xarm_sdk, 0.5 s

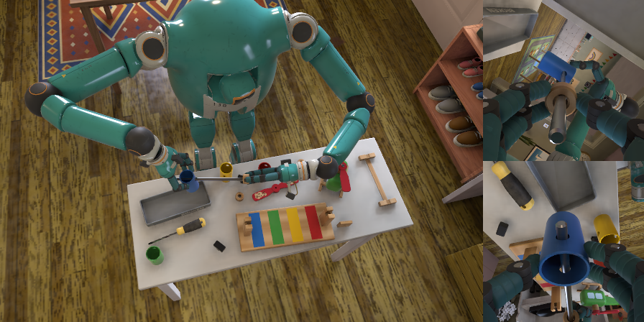R 394 -201 216, 11 41 -91, -96 27 0, 36, tips 0 -27 145, 12 26 146, -12 26 146. L 440 -15 219, -12 -98 -17, 46 -21 86, 21, tips 0 19 145, 12 -19 146, -12 -19 146. Base. Camera 853 -198 1238, -42 15 -90, 23 97 6
right.set_servo_cartesian([393.9, -201.4, 215.9, 179.8, 24.9, -105.9])
right.set_gripper_position(242)
right.move_thumb(0.0, -27.2, 145.3)
right.move_index(11.5, 25.8, 145.6)
right.move_middle(-11.5, 25.8, 145.8)
left.set_servo_cartesian([440.2, -14.6, 219.4, 101.2, 28.3, -1.7])
left.set_gripper_position(141)
left.move_thumb(0.0, 19.0, 144.7)
left.move_index(11.5, -19.4, 146.2)
left.move_middle(-11.5, -18.5, 145.9)
base.move(0.0, 0.0, 0.0)

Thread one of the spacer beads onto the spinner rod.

right.set_servo_cartesian([393.9, -201.2, 216.2, 179.8, 25.1, -105.9])
right.set_gripper_position(143)
right.move_thumb(0.0, 6.7, 130.4)
right.move_index(11.5, -1.3, 135.6)
right.move_middle(-11.5, -1.3, 134.8)
left.set_servo_cartesian([439.6, -18.1, 219.4, 101.2, 28.3, -1.7])
left.set_gripper_position(48)
left.move_thumb(0.0, 18.0, 144.3)
left.move_index(11.5, -18.5, 145.7)
left.move_middle(-11.5, -18.0, 145.4)
base.move(0.0, -0.1, 0.0)
